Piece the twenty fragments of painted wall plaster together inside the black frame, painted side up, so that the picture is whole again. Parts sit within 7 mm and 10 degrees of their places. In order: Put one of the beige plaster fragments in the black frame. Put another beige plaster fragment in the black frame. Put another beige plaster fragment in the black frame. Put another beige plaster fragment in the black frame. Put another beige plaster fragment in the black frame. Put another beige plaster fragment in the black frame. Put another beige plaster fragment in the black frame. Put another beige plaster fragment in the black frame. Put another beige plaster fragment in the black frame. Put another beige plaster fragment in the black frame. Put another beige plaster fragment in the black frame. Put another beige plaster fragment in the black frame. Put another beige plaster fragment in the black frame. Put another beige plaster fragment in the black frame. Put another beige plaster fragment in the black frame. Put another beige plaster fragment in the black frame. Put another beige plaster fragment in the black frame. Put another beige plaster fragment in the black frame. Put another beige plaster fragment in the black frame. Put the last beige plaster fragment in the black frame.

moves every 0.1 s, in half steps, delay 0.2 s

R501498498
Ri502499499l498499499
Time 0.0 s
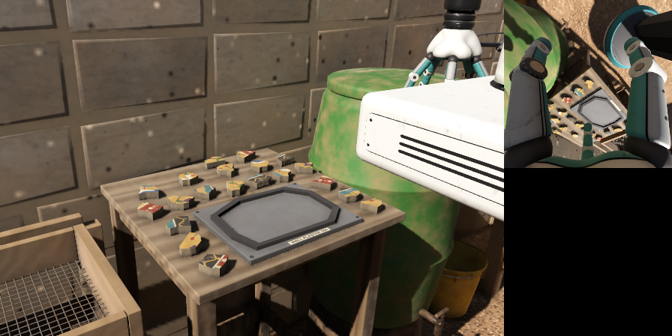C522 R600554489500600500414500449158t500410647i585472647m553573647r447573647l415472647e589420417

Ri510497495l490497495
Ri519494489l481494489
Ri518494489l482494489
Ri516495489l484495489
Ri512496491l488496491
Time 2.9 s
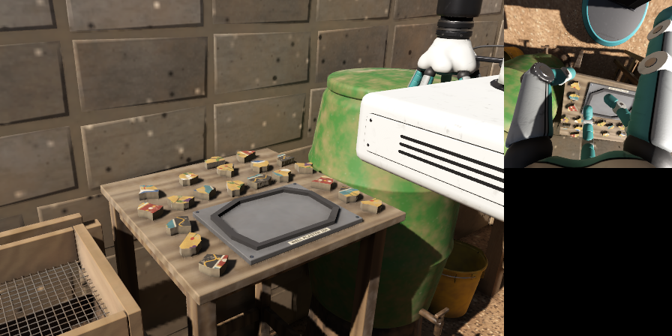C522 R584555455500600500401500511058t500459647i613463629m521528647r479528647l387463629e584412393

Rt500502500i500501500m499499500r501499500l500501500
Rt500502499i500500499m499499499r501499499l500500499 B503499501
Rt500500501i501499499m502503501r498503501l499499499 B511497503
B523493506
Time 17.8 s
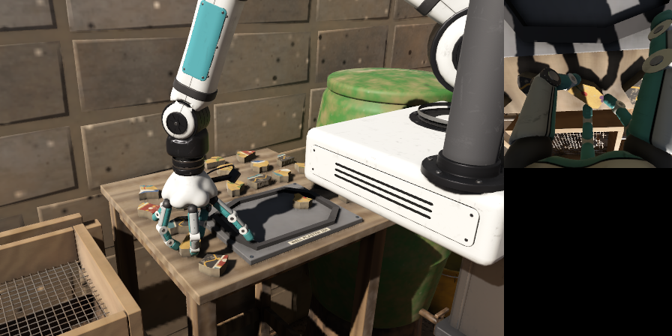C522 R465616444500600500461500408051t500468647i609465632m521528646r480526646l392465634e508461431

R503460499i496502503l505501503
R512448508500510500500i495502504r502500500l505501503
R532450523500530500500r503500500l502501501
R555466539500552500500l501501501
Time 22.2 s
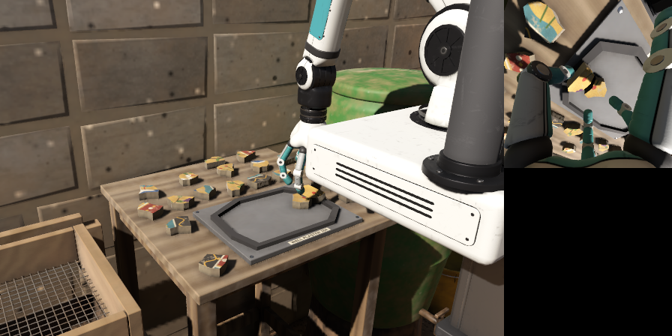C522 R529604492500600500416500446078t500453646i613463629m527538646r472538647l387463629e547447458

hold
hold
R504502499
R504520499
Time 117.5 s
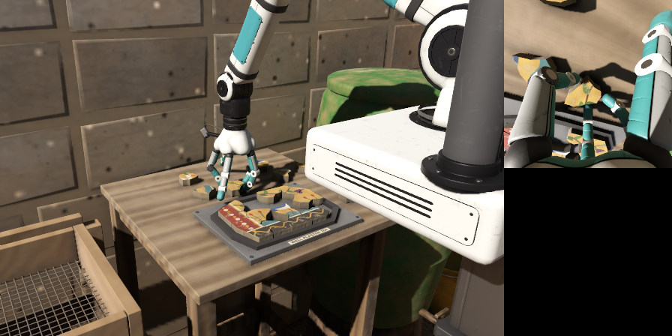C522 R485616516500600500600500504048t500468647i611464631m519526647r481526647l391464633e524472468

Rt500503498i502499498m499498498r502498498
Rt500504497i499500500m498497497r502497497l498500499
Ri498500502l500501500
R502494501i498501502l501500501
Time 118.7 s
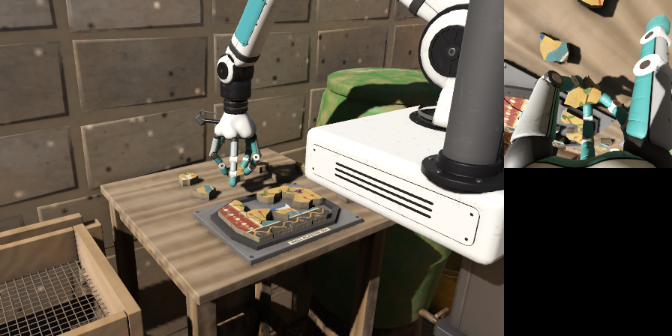C522 R486605514500600500590500543041t500472647i607465635m517523647r483523647l396466636e528463464

R510498482500404500500
R512498483500404500500
R513498481498404499500
R511498480498404499500
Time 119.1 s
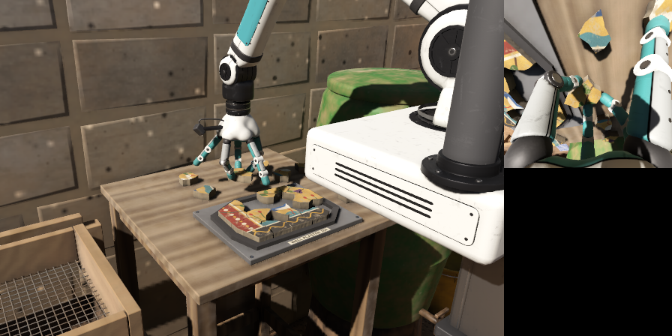C522 R487605510500600500539500592041t500472647i607466635m517523647r483523647l397467637e528461462

R510498482500404500500
R510498482500404500500
R510498482500404500500
R512498483500404500500
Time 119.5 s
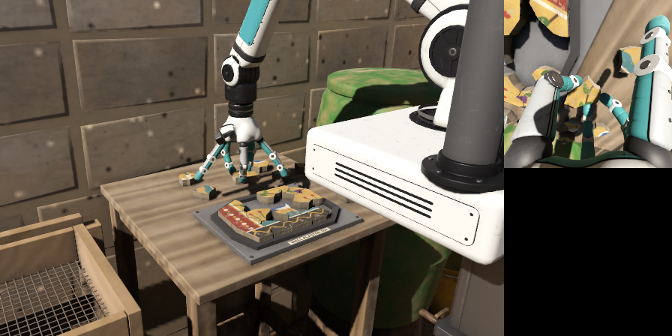C522 R489605506500600500468500595041t500472647i607466635m517523647r483523647l397467637e528460461

R510498482500404500500
R511498480498404499500
R510498482500404500500
R510498482500404500500
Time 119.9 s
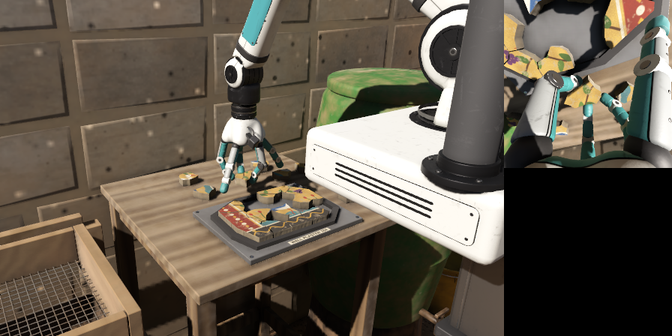C522 R491605502500600500413500550041t500472647i607466635m517523647r483523647l397467637e529458459

R510496482500404500500
R510496482500404500500
R513498481500404500500
R513498481500402500500
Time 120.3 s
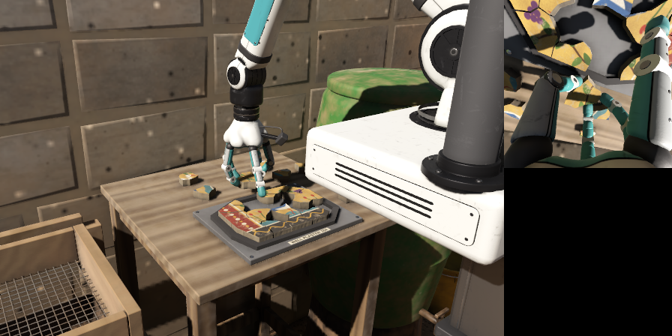C522 R492605498500600500402500480041t500472647i607466635m517523647r483523647l397467637e530456457

R510498482500402500500
R510498482500404500500
R513498481500404500500
R510498482500404500500
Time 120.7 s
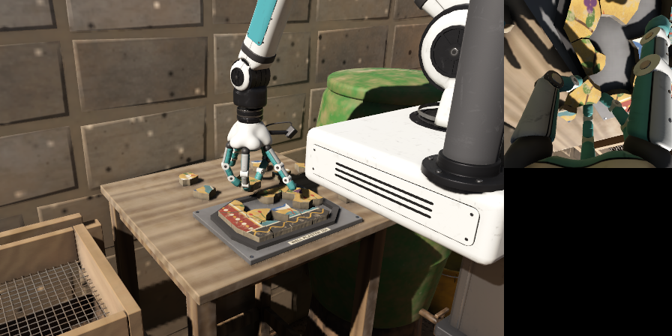C522 R494605494500600500441500420041t500472647i607466635m517523647r483523647l397467637e530455456

R510498482500404500500
R510498482500408500500
R509502486500422500500
R508506488500442500500
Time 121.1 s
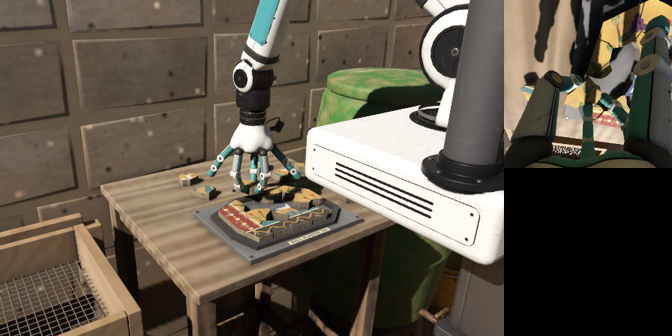C522 R496605490500600500508500400041t500472647i607466635m517523647r483523647l397467637e530453454

R506504494500468500500m499496498r502498499l501500501
hold
hold
R502502501499498502500
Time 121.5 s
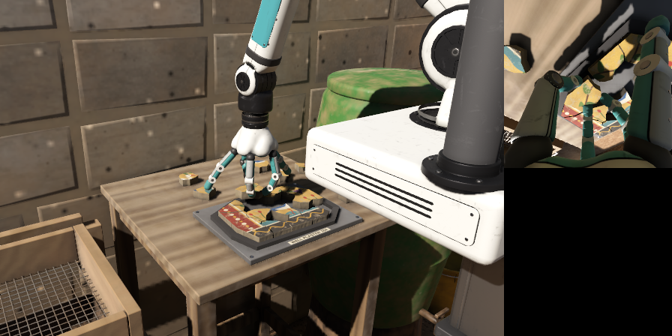C522 R497606488500600500543500410041t500472647i607466635m517523647r484523647l398467638e530453454

R501508503
R501512503
R502512501
R503518499
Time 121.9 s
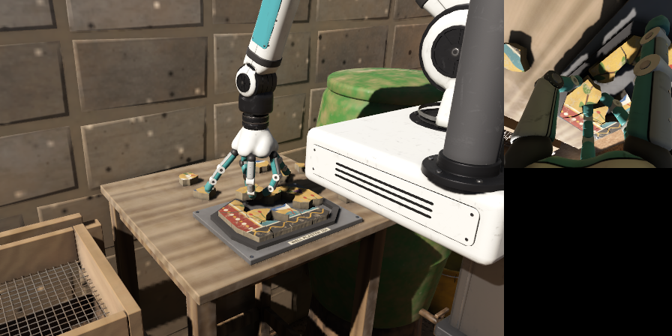C522 R497608489500600500544500410041t500472647i607466635m518523647r484523647l398467638e529455455

R503522499
R503514499
R504504499
R504498499500498500500
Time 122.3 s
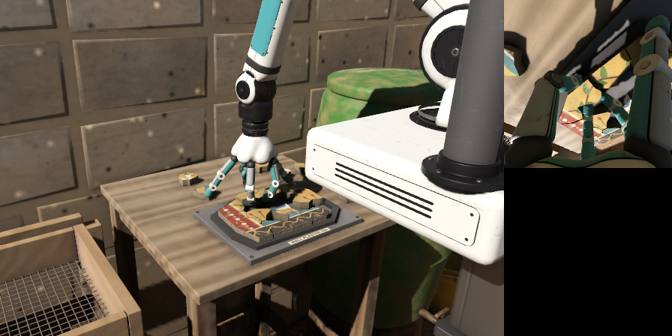C522 R497612489500600500544500410041t500472647i607466635m518523647r484523647l398467638e528458457

Rm497497499r501497499
R503498499500500500500t500503498m498498499r501498499
Rt500501500m499499500r500499500
R502500501t500499500m501500500r500501500
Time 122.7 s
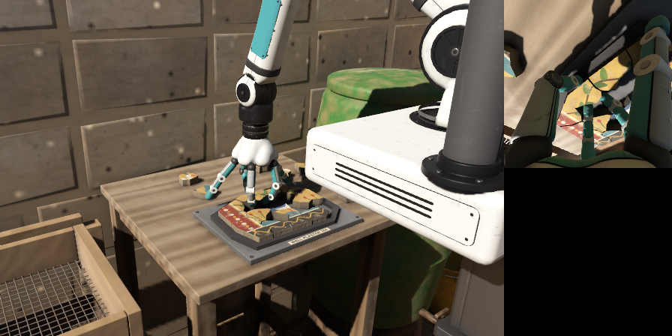C522 R497612489500600500545500411041t500472647i607466635m517523647r484523647l398467638e528458457

hold
Rt500499500m501501500r500501500
R503496499r499501500
R503492499t500497500m502503500r498503500
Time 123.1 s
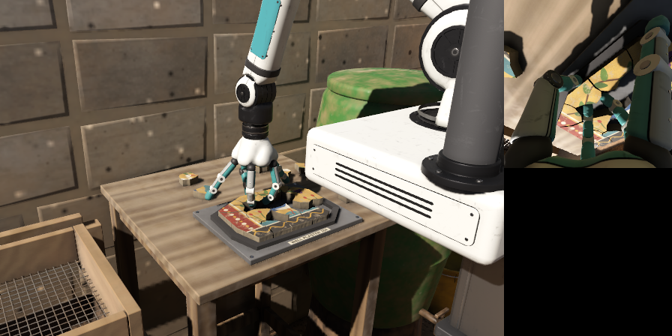C522 R497613489500600500545500410043t500471647i607466635m518524647r483524647l398467638e527458457

R503480499t500493500i502499498m504505500r496505500l496499497
R503470503t500491500i504499497m505508500r494507500l493498494
R505468525500506500500t500493499i505498496l491497493
R505474554500512500500m502503499l493498494
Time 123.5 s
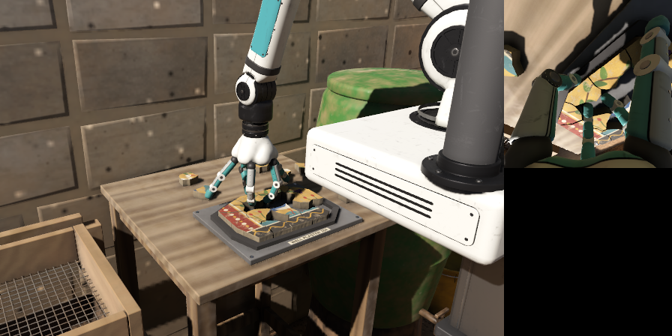C522 R497610489500600500544500410052t500466647i607465634m521527647r481527647l397466637e529455456

R506486584500518500500i502499497m500501500l495498496
R508496604500522500500i502499498
R509498613500522500500r500500499l497499497
R509498613500522500500
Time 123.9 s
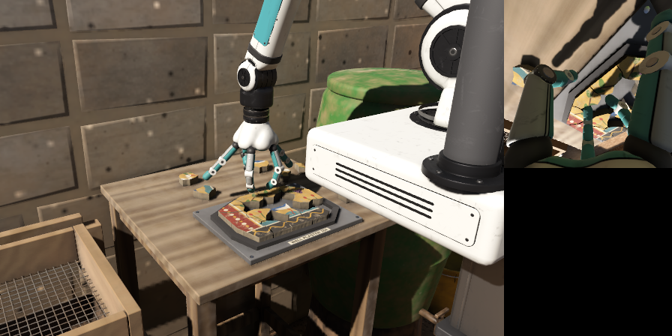C522 R498606503500600500535500406063t500461646i611464630m523532647r477532647l390464632e533458462

R508498612500524500500
R508498612502524501500
R508498612502524501500
R509500608502522501500
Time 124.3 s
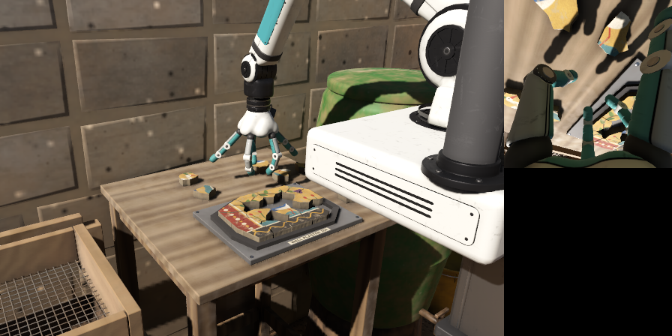C522 R499606527500600499518499402063t500461646i613463629m523532647r477532646l389464631e535467472

R508512591503518499500
R506522565503514499500
R504516533502508501500
R501504511
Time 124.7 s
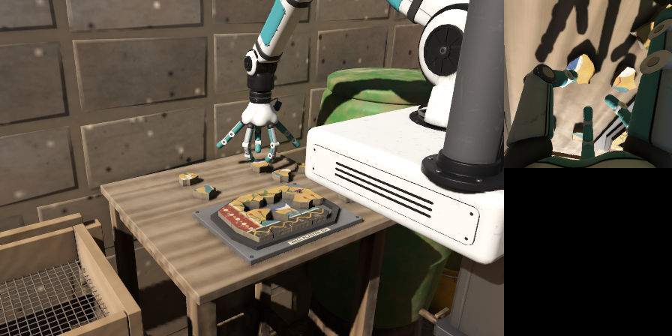C522 R501608549500600500503500400063t500461646i613463629m523532647r477532646l389464631e536479481

hold
R501498498500500500500
hold
R503498499
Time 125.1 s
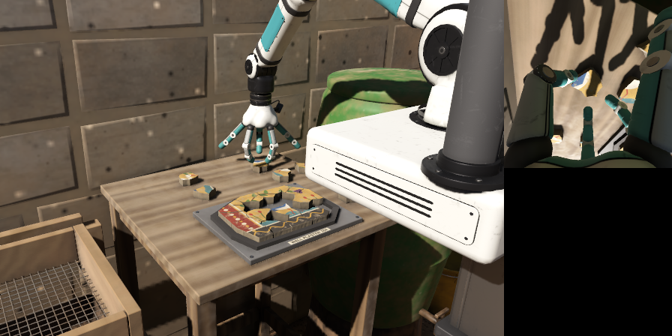C522 R501609552500600500501500400063t500461646i613463629m523532647r477532646l389464631e536481482

R503500499
R503514499
R501530498
R501530498
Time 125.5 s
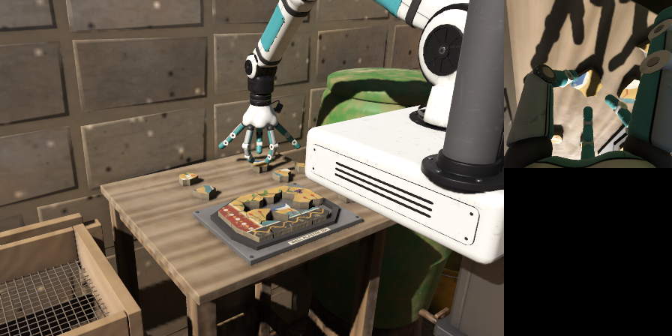C522 R501611552500600500501500400063t500461646i613463629m523532647r477532646l389464631e536482482

R501520498
R503508499
hold
hold
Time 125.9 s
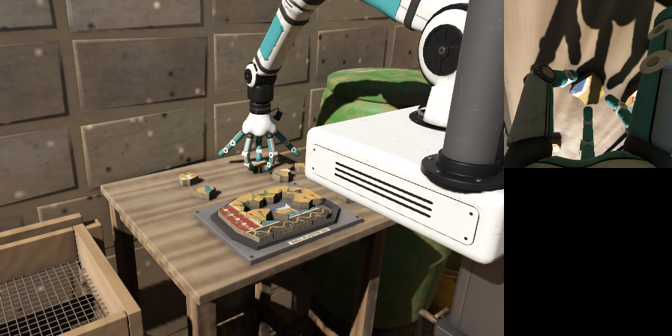C522 R501616552500600500501500400063t500461646i613463629m523532647r477532646l389464631e536485484

hold
Rt500501500m499498499r501499500
Rt500505500m497495499r503496500
Rt500508500m495492500r505494500
Rt500510500m493491500r506492500
Rt500511500m493491500r506491500
Rt500501500m499499500r501498500
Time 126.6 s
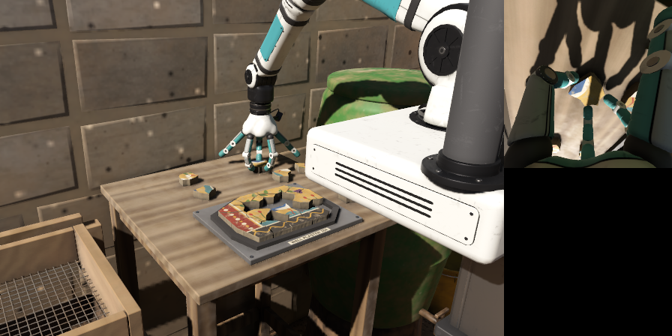C522 R501616552500600500501500400051t500466646i613463629m520527647r480528646l389464631e536485484

Rt500503498i498501502m498498498r501498498l500500499
Ri496501504l502501502
Ri495502504m499497498l503501502
Rl502501501
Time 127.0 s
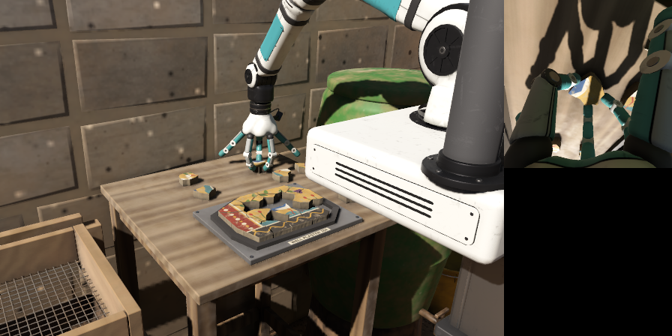C522 R501616552500600500501500400048t500467647i612464630m518525647r481526647l390464632e536485484

R503494499
R503474499
R501452496500504500500i502499498l497499498
R503446478500522500500
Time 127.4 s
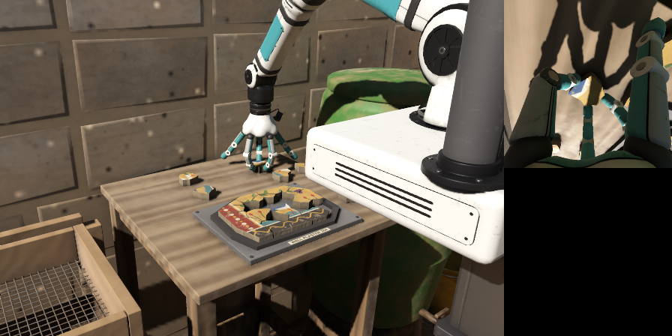C522 R501615552500600500501500400048t500468647i604466637m519525647r481526646l396467637e536484483

R506456456500544500500
R507476435500568500500
R508492418500586500500
R510498411500594500500
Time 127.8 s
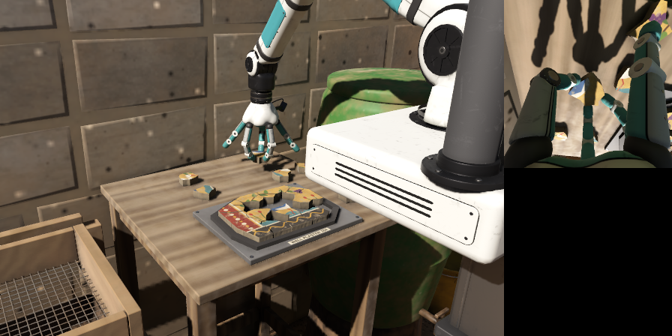C522 R502605545500600500477500403048t500468647i602467638m519525647r481526646l395466636e537473477

R513496409500596500500
R513498409500596500500
R510498411497596501500
R510498411497594501500
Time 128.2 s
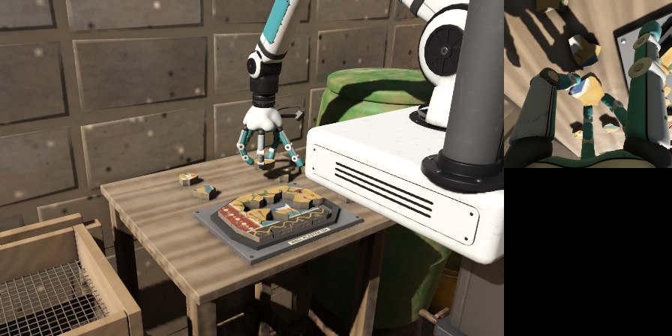C522 R503605526500600501420501440048t500468647i602467638m519525647r481526646l394466636e537462469

R512498411500594500500
R510498411500594500500
R510498413497592501500
R511498415497590501500
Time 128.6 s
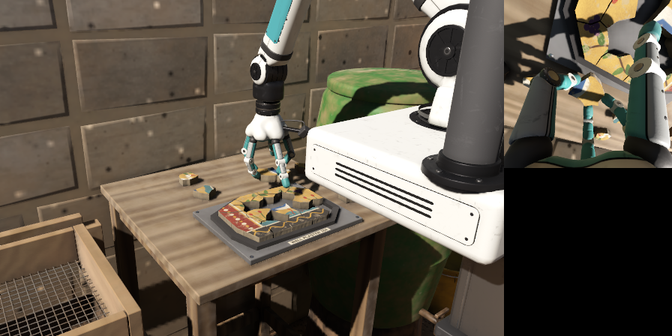C522 R505605507500600501400500507048t500468647i602467638m519525647r481526646l394466636e536455461

R512498418498590499500
R511502428500578500500
R508506444500562500500
R505504466498536499500
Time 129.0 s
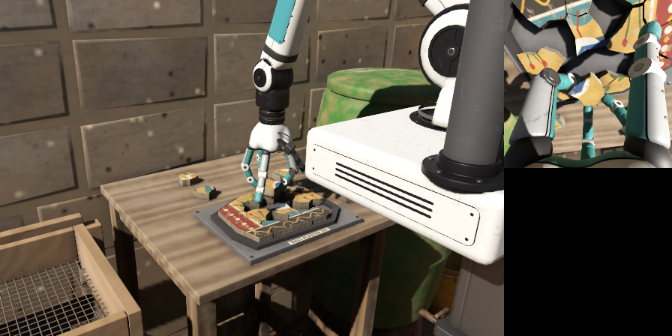C522 R507605488500600500426500568048t500468647i602467638m519525647r481526646l394466636e535450454

R504500489497514501500
hold
hold
R502502501500498500500
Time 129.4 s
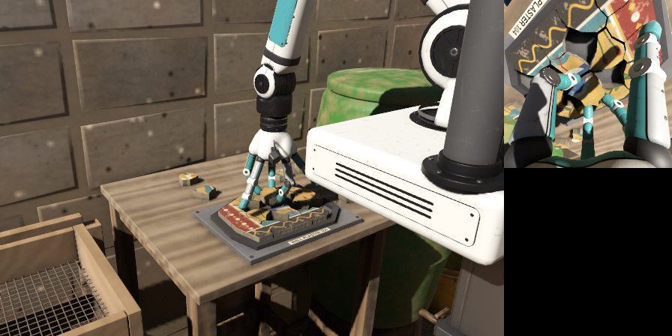C522 R507606482500600500444500583048t500468647i602467638m519525647r481526646l394466636e534450453

R502508501
R503510499500498500500
R503510499
R502508501
